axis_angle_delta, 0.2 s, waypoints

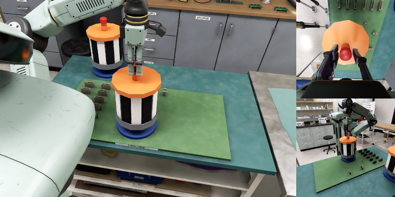R 552 -141 287, 0 0 -100, 99 16 0, 42. Base. Camera -50 -342 693, 73 19 -65, 28 -96 3

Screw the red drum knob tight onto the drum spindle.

position: 0.0 0.0 0.0; rotation: 0.00 0.00 1.00 30.0
